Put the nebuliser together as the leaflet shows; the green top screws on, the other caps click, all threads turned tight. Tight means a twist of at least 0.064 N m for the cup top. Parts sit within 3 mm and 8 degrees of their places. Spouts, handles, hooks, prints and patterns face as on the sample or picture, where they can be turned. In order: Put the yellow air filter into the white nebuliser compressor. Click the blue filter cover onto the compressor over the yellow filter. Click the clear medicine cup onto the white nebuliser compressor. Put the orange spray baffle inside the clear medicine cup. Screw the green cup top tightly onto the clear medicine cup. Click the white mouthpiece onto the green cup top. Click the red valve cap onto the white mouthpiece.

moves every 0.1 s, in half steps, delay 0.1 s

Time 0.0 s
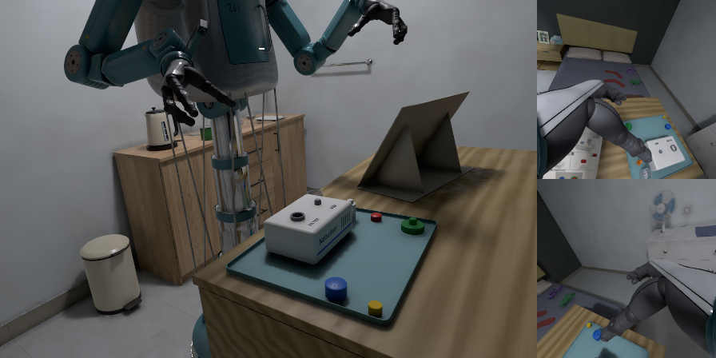C518 R475517404572560464453503412096t515488623i521606624m504606625e389494479 L570489489448562441418481553096t515512623i521394624m504394625e538500574

hold
L498510508502496501500
L492524521506490502500
L489538534509482504500
L487546540513474505500
L485548542515470506500
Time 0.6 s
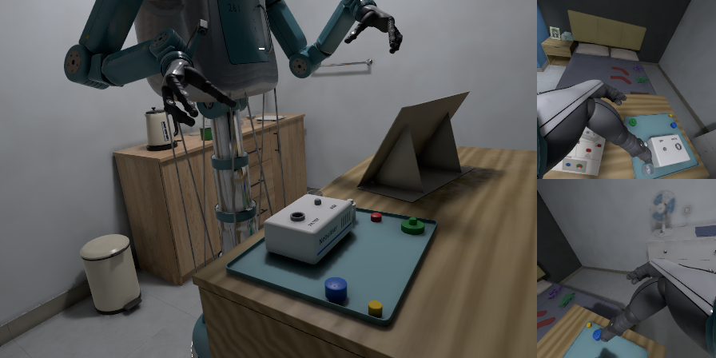C518 R475517404572560464453503412096t515488623i521606624m504606625e389494479 L568495494452564440413477544096t515512623i521394624m504394625e534503578

L486548540515470506500
L487544536515470506500
L487542534517470506500
L487540534517470506500
L487540534515468506500
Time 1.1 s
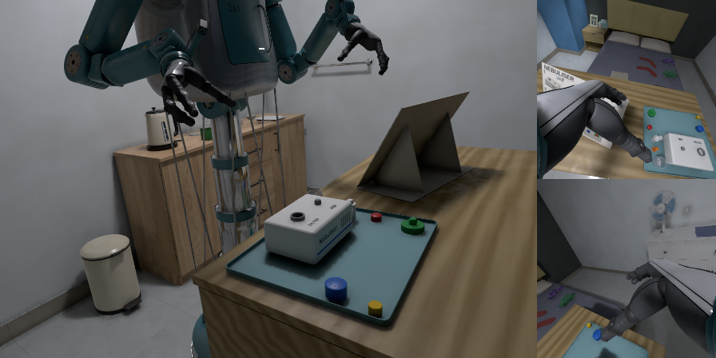C518 R475517404572560464453503412096t515488623i521606624m504606625e389494479 L565507504466570438406468514096t515512623i521394624m504394625e522507585

L487540534515468506500
L487540534517470506500e470506513
L487542534517470506500e484500523
L489544534517470505500e483500525
L488548538517470506500
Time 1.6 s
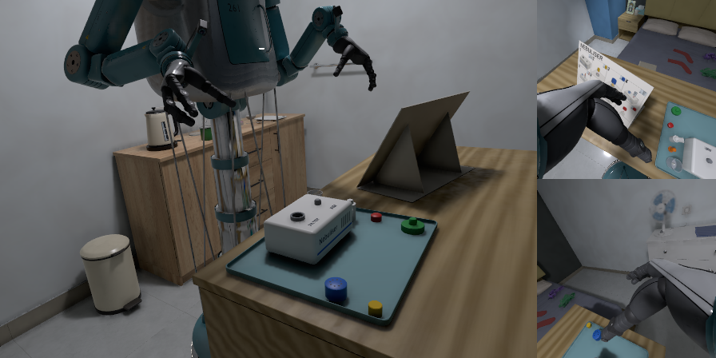C518 R475517404572560464453503412096t515488623i521606624m504606625e389494479 L562518513480578440409463482096t515512623i521394624m504394625e513509589

L486548540515472506500
L487544536513476505500
L490538530510482503500
L493526519506490502500
hold
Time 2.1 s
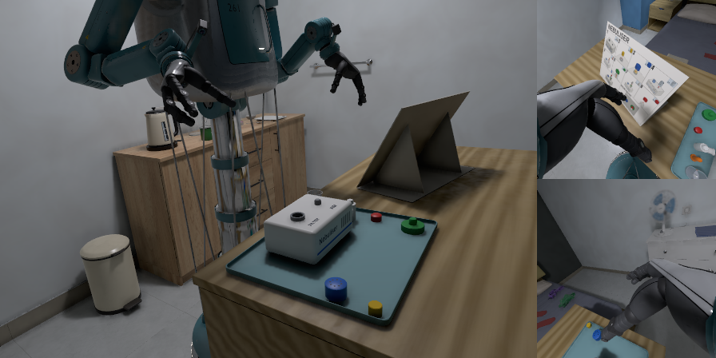C518 R475517404572560464453503412096t515488623i521606624m504606625e389494479 L560530523489584446417463459096t515512623i521394624m504394625e504509593

hold
L500500500500500500500
hold
B500499500
B498491500
B494478500
B490464500
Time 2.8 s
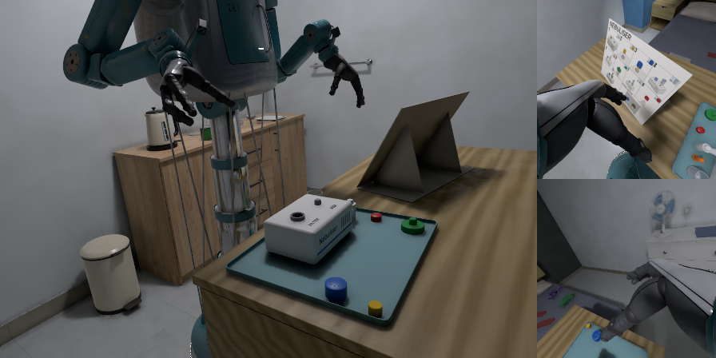C518 R473517402571560464453503412096t515488623i521606624m504606625e386494476 L557531521489584446417462458096t515512623i521394624m504394625e501509590

B487453500
B485446500
B485443500
L502500501 B486446500
B488453500
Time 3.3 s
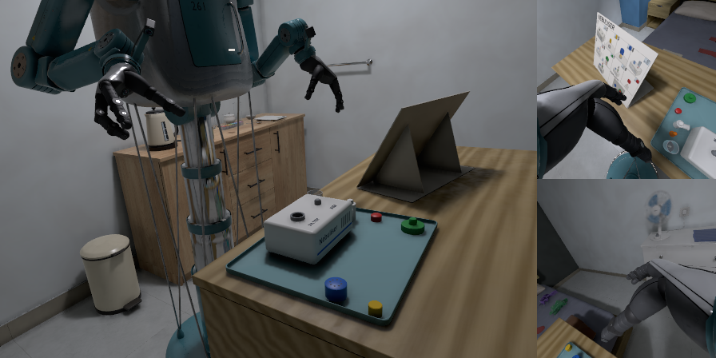C518 R452517383572560464453503412096t515488623i521606624m504606625e368494460 L537530502489584446417463458096t515512623i521394624m504394625e483509575

B490463500
B494476500
hold
hold
hold
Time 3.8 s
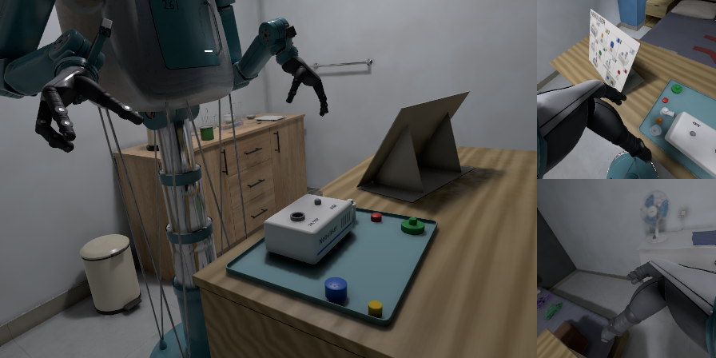C518 R441518373572560465453504412096t515488623i521606624m504606625e355494448 L526530492489584447417463458096t515512623i521394624m504394625e470509562

hold
hold
hold
hold
hold
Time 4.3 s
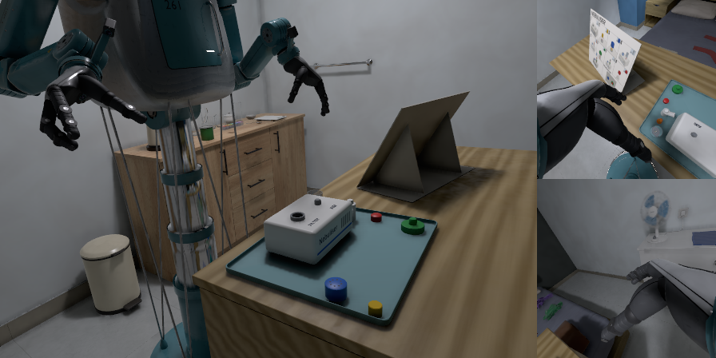C518 R442517373572560464453503412096t515488623i521606624m504606625e356494448 L527530492489584447417463458096t515512623i521394624m504394625e471509562

hold
hold
hold
Ri499500500m500493500
Ri497500500m500467494
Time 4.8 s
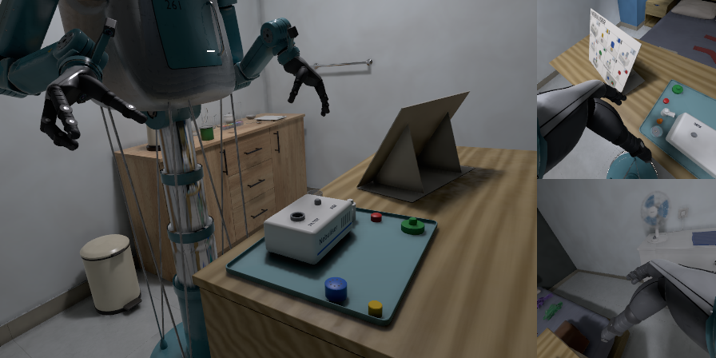C518 R442517373572560464453503412096t515488623i521606624m504606625e356494448 L527530492489584447417463458096t515512623i521394624m504394625e471509562

Ri495500500m501445473
Ri495500500m502449457
Rm502472461
Rm501491478
Rm501497491
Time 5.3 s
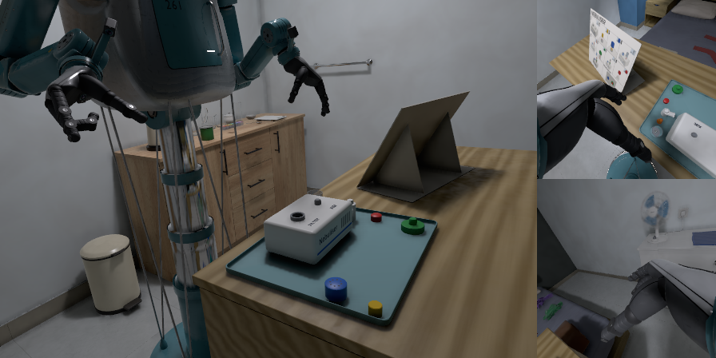C518 R442517373572560464453503412072t515488623i515605624m506545582e356494448 L527530492489584446417463458096t515512623i521394624m504394625e471509562

Rm500499494
Rm500500496
hold
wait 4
R525500500t500502501i500494502 L517484490501500496500
R552500499501500502500t500507502i500487502 L534468480503500490500
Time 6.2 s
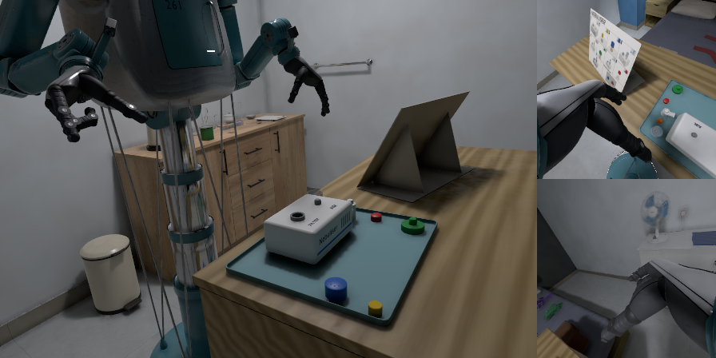C518 R442517373572560464453503412072t515488623i515605624m506543575e356494448 L527530492489584446417463458096t515512623i521394624m504394625e471509562

R580500494502500507500t500512501i500484501 L554450467506502483500
R597502492504500509500t500512501i500488500e597552453 L564440459509502475500
R605500492505500512500t500510500i500491500e612546451 L570432454508502469500
R607500493505498512500i500489500e619536457 L568430454508502469500e572482455
R609500495507498512500i500489500e620524459 L567432456506500470500e577476460
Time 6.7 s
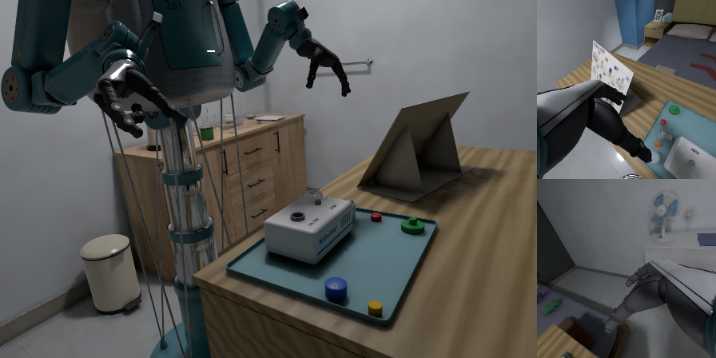C518 R463518372568565466453502412049t515501626i515587626m506543575e377506439 L541517484504587451411480458096t515512623i521394624m504394625e485509551

R609500495507498512500t500502498i500489500e612510443 L564438461505500474500e575470468
R609498493505498512500t500508499i500495500e609498440 L554450469503500482500e558474474
R607500493505498514500t500510500i500496500e607484439 L537464477501500490500e537480479
R609500495507498514500t500511500e607474439 L518482488
R607498493507498512500t500507500e605464445 L505494495
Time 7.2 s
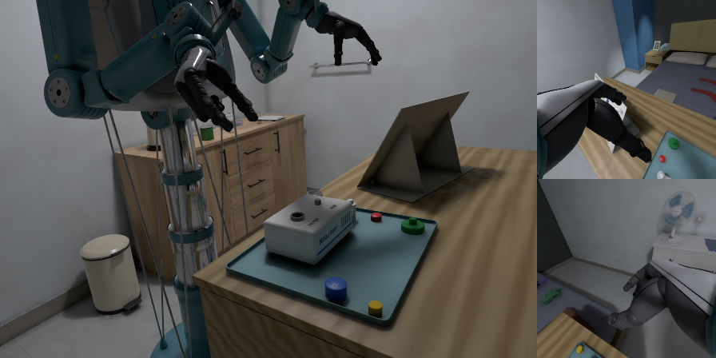C518 R491518371560574470454501411033t515511624i515574626m506543575e408508426 L557502475521587455409500457096t515512623i521394624m504394625e502502542

R607498493505498512500t501510499i501488498m500500499e602454448 L500500500
R607500495503498511500t500501500i500499500m500501500e601444452
R603500494504500509500t500503500e600442474
R597500492504500507500e598446499
R577500497503498505500e576456510
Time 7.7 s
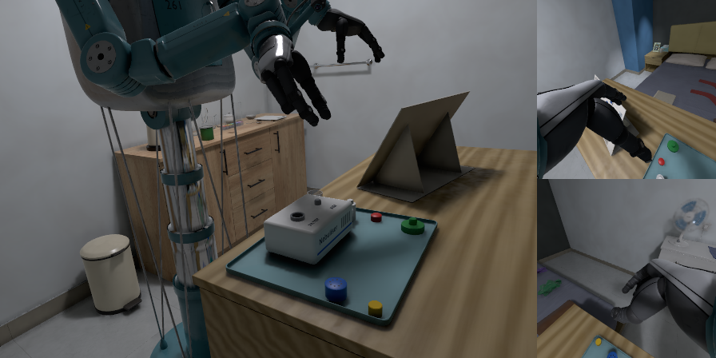C518 R519519369551582473454500411022t516519624i516570625m506544574e435495414 L557502474521587455409500458096t515512623i521394624m504394625e502502542

R554500500m500499500
R527500499
R508502500
hold
hold
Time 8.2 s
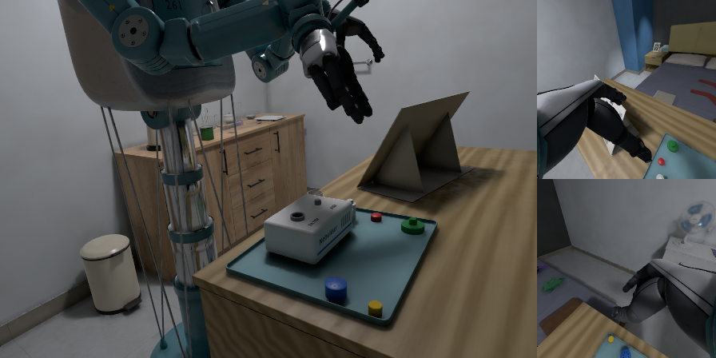C518 R531519368549583474455499411021t516521624i515572626m506543575e448488415 L557502474521587455409500458096t515512623i521394624m504394625e502502542

hold
R500506500 L500504500
R501514498e502518509 L500512500e500514500
R500522500e504532516 L500524500e502524501
R500532500e504542516 L500532500e502534499
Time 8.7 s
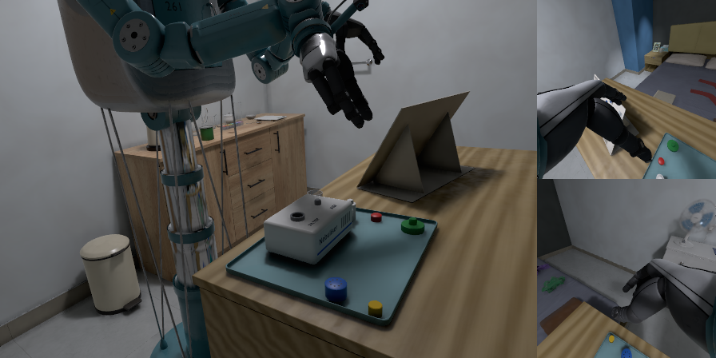C518 R531521368549583475455500411021t516521624i515572626m506543574e448489416 L557504474521587455409500458096t515512623i521394624m504394625e502503542

R502538501e505544514 L500538500e501540498
R500548500e503550513 L500546500e498544501
R500554500e502550515 L500554500e497546503
R500552500e503550513 L500552500e497546503
R500546500e502548509 L500546500e500544500
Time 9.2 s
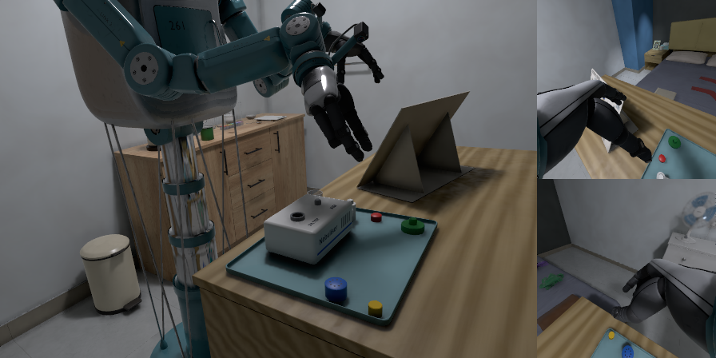C518 R531533368549583475455500411021t516521624i515572626m506543574e449501420 L557516474521587455409500458096t515512623i521394624m504394625e502513542

R500540500e502546507 L501540498e502542499
R500542500e502546507 L500542500e502542499
R500540500e502546507 L502540501e502544499
R500542500e502548507 L502542501e502544499
R500544500e502548507 L500544500e502544499
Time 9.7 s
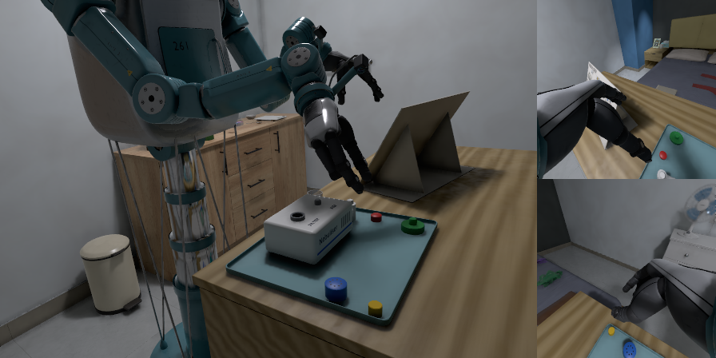C518 R531544368549583475455500411021t516521624i515572626m506543574e449514422 L557527474521587455409500458096t515512623i521394624m504394625e502525542

R500544500e502548507 L500544500e502544499
R500544500e502548507 L500544500e501544498
R500542500e503546505 L500542500e502544499
R500540500e503546505 L500540500e502544499
R500542500502500501500e504546507 L500540500e502544499
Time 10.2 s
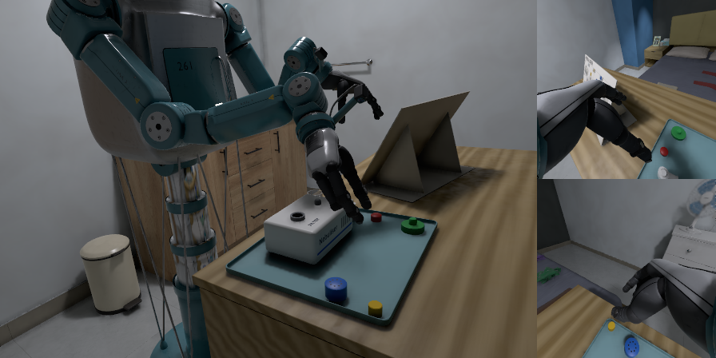C518 R531556368549583475455500411021t516521624i515572626m506543574e450527424 L557539474521587455409500458096t515512623i521394624m504394625e502537542

R500542500e504548507 L500540500e502544499
R500542500e503548505 L500542500e504544499
R500542500e503548505 L500542500e504544499
R500542500e502548507 L500542500e502544499
R500540500e504548507 L500542500e502544499
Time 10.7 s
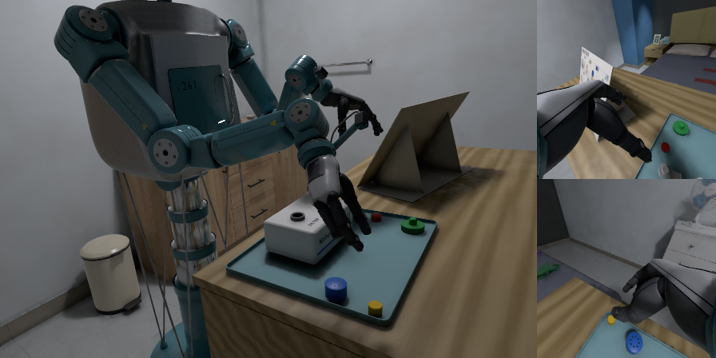C518 R532567368549584475455500411021t516521624i515572626m506543574e451539425 L557550474521587455409500458096t515512623i521394624m504394625e503549542

R500542500e504548509 L500542500e502544499
R500544500e504548509 L500542500e502544499
R500542500e504548509 L500542500e502544499
R500540500e504548509 L500540500e505544497
R500538500e506548510 L500540500e505544497
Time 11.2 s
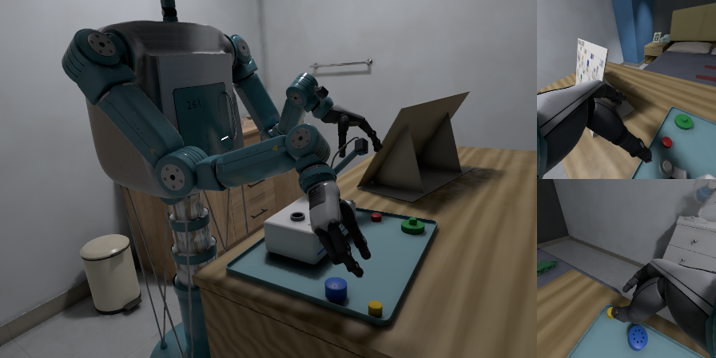C518 R531578368549584475455500411021t516521624i515572626m506543574e452552428 L557561474521587455409500458096t515512623i521394624m504394625e504560542

R500534500e507548512 L500536500e507544496
R500528500e509546513 L500528500e510542492
R500518500498500499500e507532512 L500518500e508528494
R500508500e505514512 Le502512499
Re504500509
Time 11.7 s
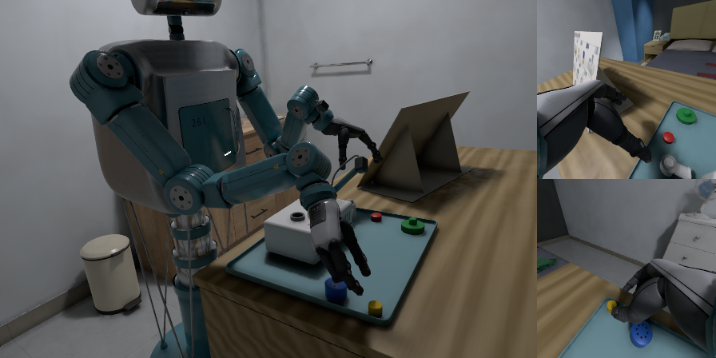C518 R532585368549583475455500411021t516521624i515572626m506543574e453564431 L557568474521587455409500458096t515512623i521394624m504394625e506571540

hold
hold
hold
R500504500
R505518497e497500487
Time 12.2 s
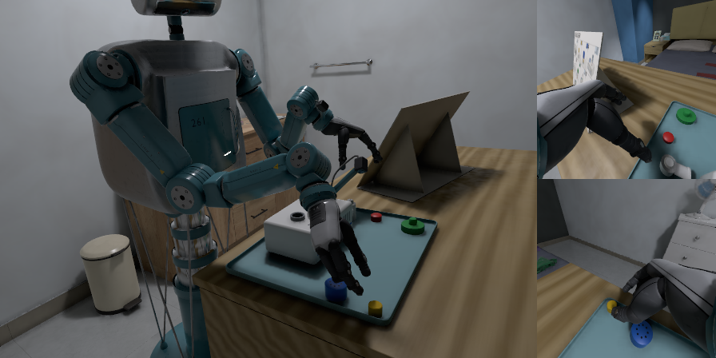C518 R531586368549583475455500411021t516521624i515572626m506543574e454564432 L557568474521587455409500458096t515512623i521394624m504394625e506571540

R510532494e494500474
R513538491e496498468
R513536491e500494469
R512526493e502492476
R510518494e503492480
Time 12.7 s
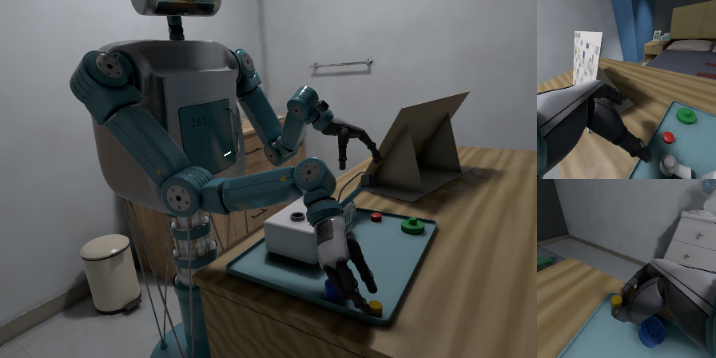C518 R534594367549583475455499411021t516521624i515572626m506543574e453563426 L557568474521587455409500458096t515512623i521394624m504394625e506571540

R509516496e504494485
R507516496e505494487
R505510497e504496491
hold
hold
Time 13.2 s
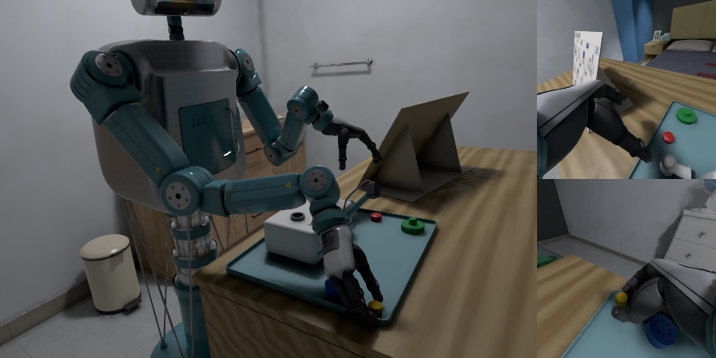C518 R536597365549583474455500411022t516521624i515572626m506543574e454562422 L557568474521587455409500458096t515512623i521394624m504394625e505571540

hold
hold
Ri499500499
R502502501
hold
Ri500499500
hold
hold
Rt499505500i500501500
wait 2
Rt500504500
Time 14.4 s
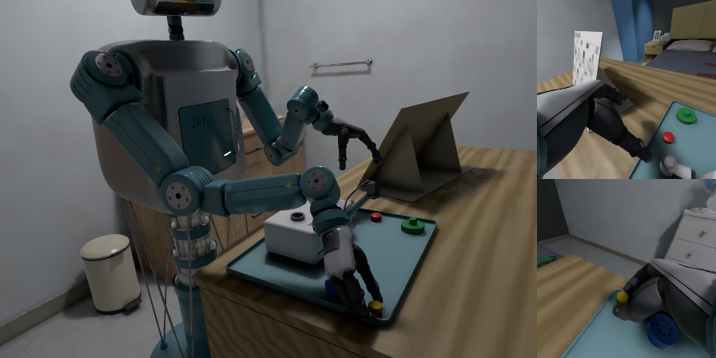C518 R536597366549583475455500411019t515525624i515574625m506543574e454561422 L557568474521587455409500458096t515512623i521394624m504394625e505571540

Rt500504500
Rt500504500
Rt500504500
Rt500503500
Rt500503500
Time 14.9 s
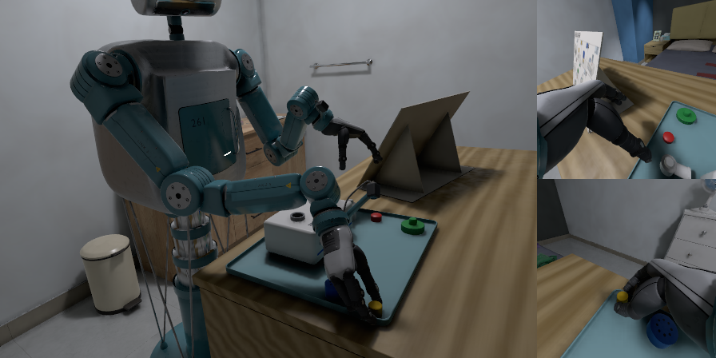C518 R536597366549583475455500411013t515530624i515574625m506543574e454561422 L557568474521587455409500458096t515512623i521394624m504394625e505571540

Rt500503500
Rt500504500
hold
Rt500504500
Rt500503500
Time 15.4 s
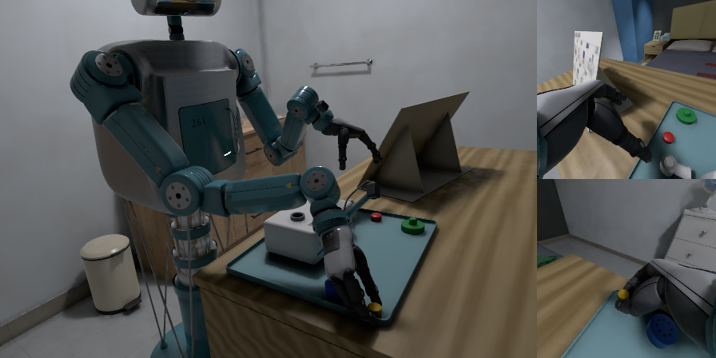C518 R536597366549583475455500411009t515535624i515574625m506543574e454561422 L557568474521587455409500458096t515512623i521394624m504394625e505571540

Rt500502500
Rt500503499i501496500m500500499
Rt500508497i501491499m500500497
Rt501513494i502486497
Rt501514495i501486497m500500497
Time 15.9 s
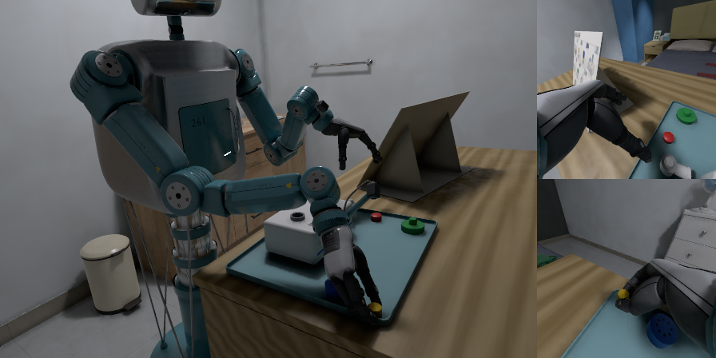C518 R536597366549583475455500411006t515537624i515572625m506543573e454561422 L557568474521587455409500458096t515512623i521394624m504394625e506571540

Rt501514495i502486497m500500497
R500502500m500500497
Rm500500497 L500500500
R497496503502500501500m500500497
R493478511m500500497e490504491
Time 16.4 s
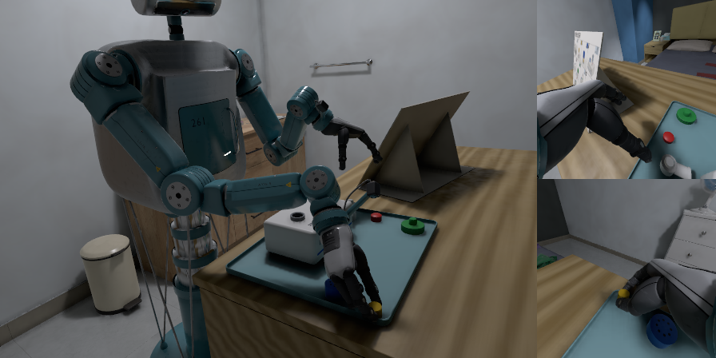C518 R536596366549583475455500411003t516538623i516570625m506543568e454561422 L557568474521587455409500458096t515512623i521394624m504394625e505571540

R487456526500496500500e478510480
R480438544500492500500m500500497e467512469
R472432561500490500500t501511496i500489497e465514474
R467434572500488500500t502512495i501487497m500501498e469516494
R463438579502488501500e474518512
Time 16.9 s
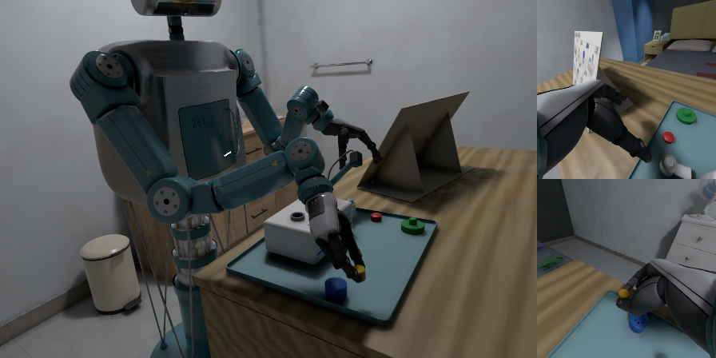C518 R531583377551583477460500408003t515539623i515570625m506543564e448564417 L557568474521587455409500458096t515512623i521394624m504394625e506571540

R460444583502488501500m500502499e478518519
R459450584500486500500t501512496e480516522
R458458588500486500500e483518533
R457468592499488502500e483518541
R454478596499488502500e481518541
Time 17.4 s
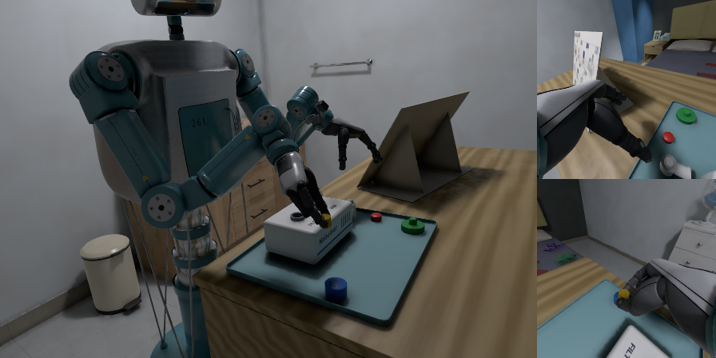C518 R520570399553583484471500404004t516539623i516570625m506545563e442569422 L557568474521587455409500458096t515512623i521394624m504394625e506571540

R457494592500488500500
R460514583500492500500
R471526563500494500500
R482530537t501510497i501490498
R492524516t501509497i500492498
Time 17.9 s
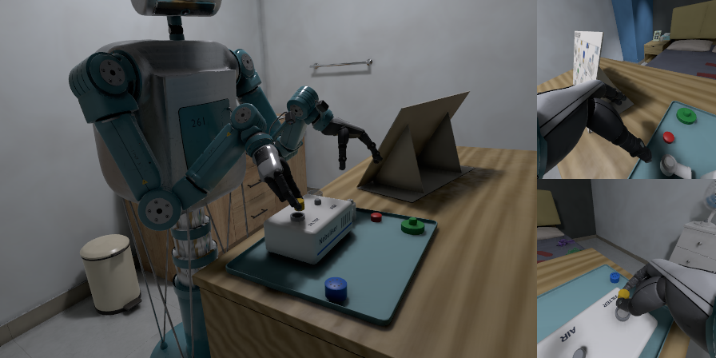C518 R511571420555583488479500402004t516539623i516570625m506545563e434574432 L557568474521587455409500458096t515512623i521394624m504394625e506571540

R498512506t501504499i500497500
hold
hold
Ri500494499m500499501
hold
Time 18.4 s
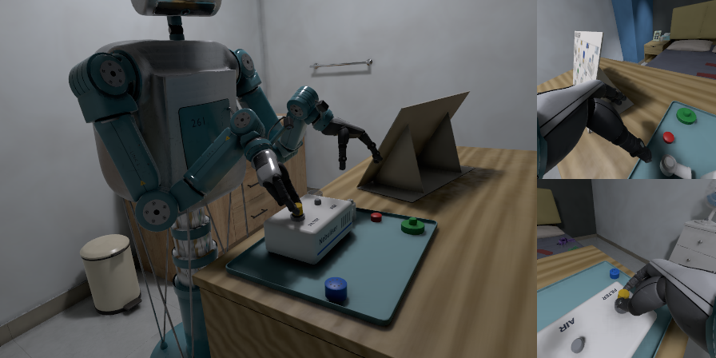C518 R510574421554583488479500402005t516538624i515571625m506545563e432575433 L557568474521587455409500458096t515512623i521394624m504394625e506571540

hold
hold
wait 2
R499500498
Rt499506499i501494499
R500500500
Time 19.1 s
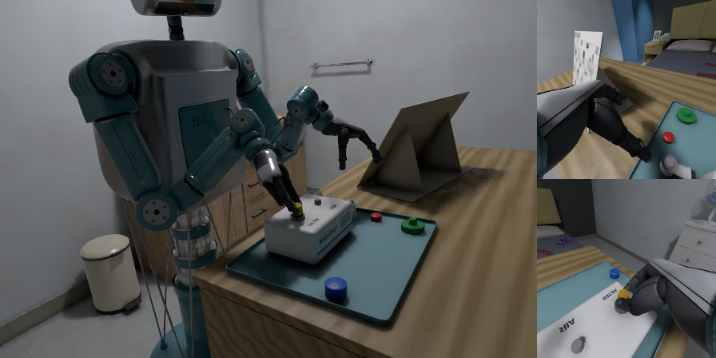C518 R510574421554583488479500402005t516538624i515571625m506544564e432575433 L557568474521587455409500458096t515512623i521394624m504394625e506571540

hold
hold
R501500504495500503500
R500500508491500504500
R501500511489500503500
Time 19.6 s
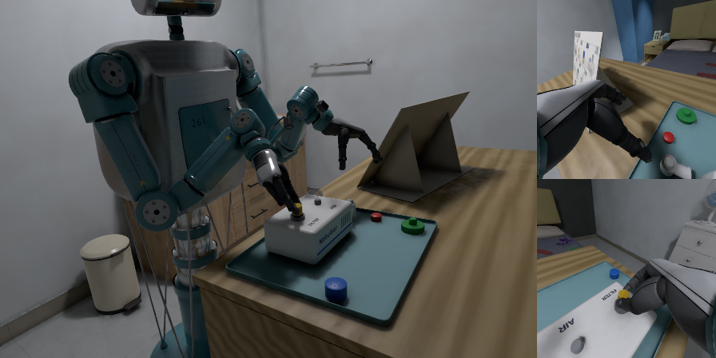C518 R510574422553583486479497402005t515538625i515571625m506544564e432575433 L557568474521587455409500458096t515512623i521394624m504394625e506571540

R501500511491500504500e502500515
Re500502516
hold
R500500500
hold
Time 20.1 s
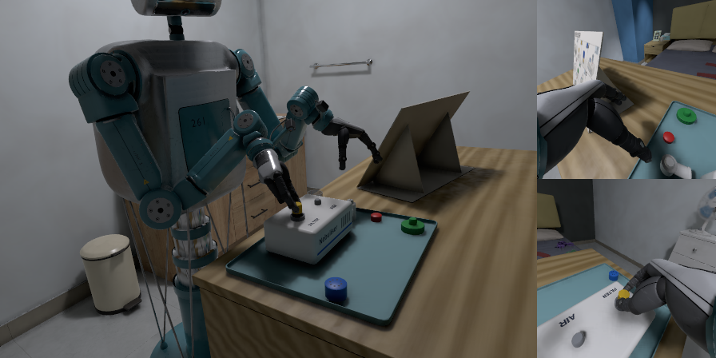C518 R510574423552584482479492403005t515538625i515571625m506544564e433575436 L557568474521587455409500458096t515512623i521394624m504394625e506571540

hold
R500504500498500499500t501506498
R500510500
R500514500499500498500
R500512500
R498512499
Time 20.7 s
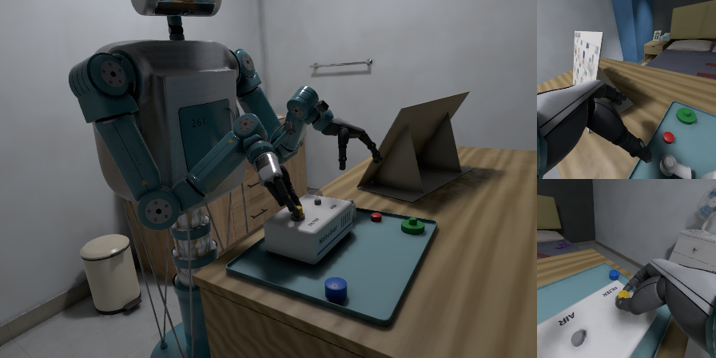C518 R510576423553583481479491403004t515538624i515571625m506545564e431575436 L557568474521587455409500458096t515512623i521394624m504394625e506571540

R500512500
Rt500506498i501494499
R498506501t499507498i501492498
Rt498508498i501490498
Rt498509497i501488497m500501499
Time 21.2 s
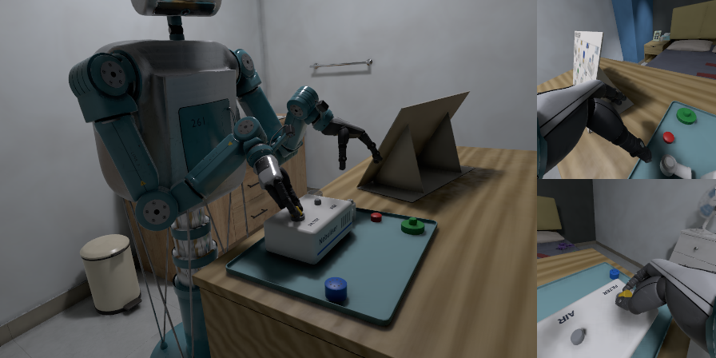C518 R510577423553583481479491403002t518540624i515570625m506544564e430575436 L557568474521587455409500458096t515512623i521394624m504394625e506571540

Rt498510496i501487497
Rt498512495i502485496
hold
Rt498508497i501489498
R498502499t499502499i500497499
R498500499t500499500i500501500
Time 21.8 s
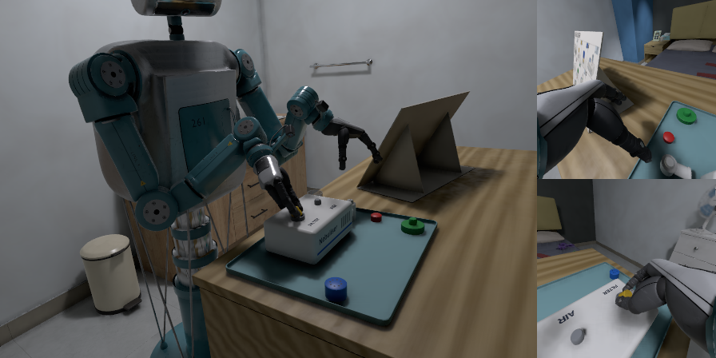C518 R510577423553583481479491403002t518540624i516570625m506545563e430575436 L557568474521587455409500458096t515512623i521394624m504394625e506571540

Rt500499500i500502500
R499498502t500498500i500502500
Rt499497500i500503500
Rt499491500i500506500m500499502
Rt498485500m500499506
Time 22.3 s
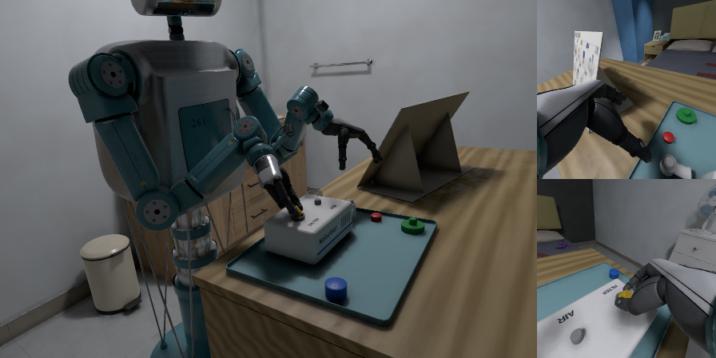C518 R510577423553583481479491403007t518537624i515573625m506545563e430575436 L557568474521587455409500458096t515512623i521394624m504394625e506571540

Ri500503500
Rt498492500i499499500m500500506
R500496500t499492500i500502500m500500505
R496482501t499490500i500506500m500499505
R493466494500498500500i500505500
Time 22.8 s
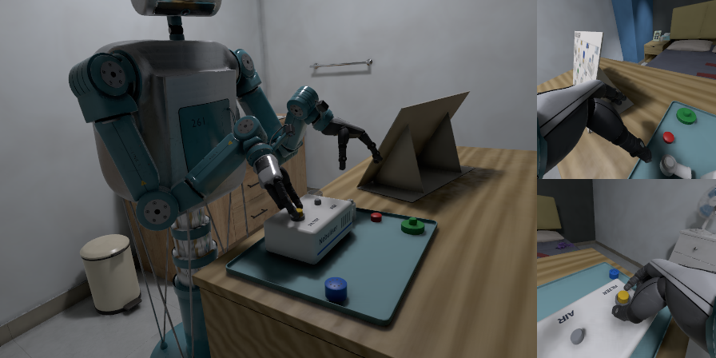C518 R510576423553583481479491403023t516522624i515577625m506544571e431575436 L557568474521587455409500458096t515512623i521394624m504394625e506571540

R497450470502492501500i500501500e512496493
R502448438504486501500m500500501e509496480
R507466411506480502500e497494450
R511492395508476502500e481492421
R512514390508474502500e467492419
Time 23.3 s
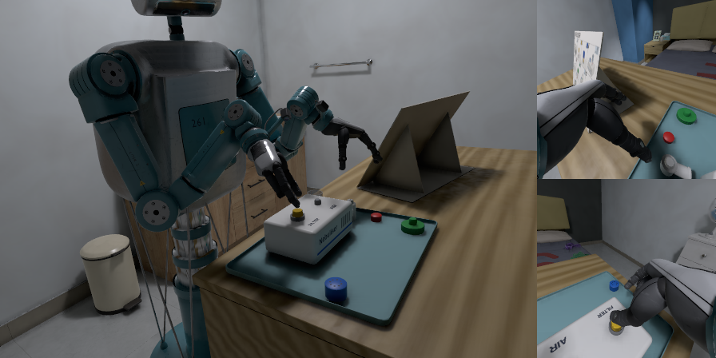C518 R510566412553584489489494401033t515514624i515580625m506543574e432574431 L557568474521587455409500458096t515512623i521394624m504394625e506571540

R513532394508474502500e460492432
R515550403506480502500e461494453
R518564414504486501500e468498473
R518572430
R518572449
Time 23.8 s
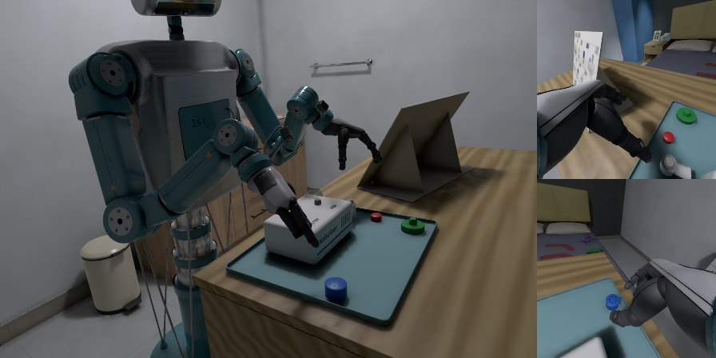C518 R515577384552585505509500400033t515514624i515580625m506543574e423572415 L557568474521587455409500458096t515512623i521394624m504394625e506571540

R513558472
R509538490
R504520499
hold
hold
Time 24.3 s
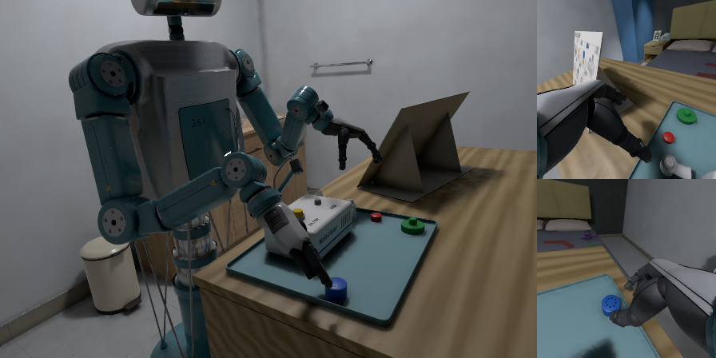C518 R517587379552585505509500400033t515514624i515580625m506543574e422573415 L557568474521587455409500458096t515512623i521394624m504394625e506571540

hold
R510514501
R518528503
R520534503
R518530503
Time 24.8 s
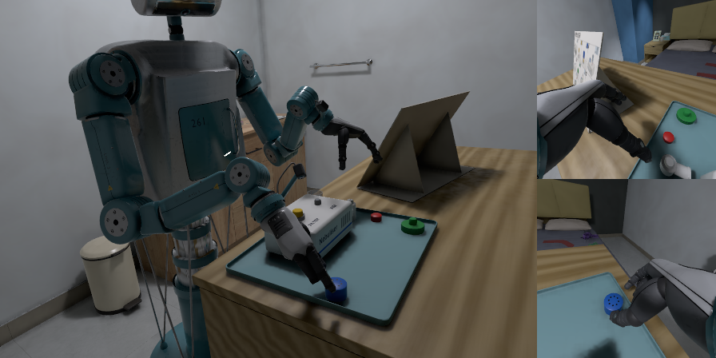C518 R519591379552585505509500400033t515514624i515580625m506543574e423573416 L557568474521587455409500458096t515512623i521394624m504394625e506571540

R514522502
R510516501
R506510502
R502504501
hold
